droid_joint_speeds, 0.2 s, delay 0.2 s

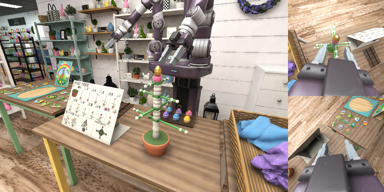R joints 48 -7 1 141 -88 -18 71, 353 -417 1226, 68 -31 -67, -41 -91 0, 56. L joints 18 -6 21 121 64 20 -85, 456 247 1185, 62 -12 -77, -18 -98 1, 56. Torso joints 799. Base. Camera 934 618 1269, -63 -68 -36, -73 68 -1

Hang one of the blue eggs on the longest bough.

[0.01, 0.00, 0.00, 0.00, -0.01, -0.01, 0.00, 0.40, 0.19, 0.09, -0.01, -0.01, -0.41, 0.44, -0.26, 0.41, 0.000, 0.000, 0.000, 0.00]
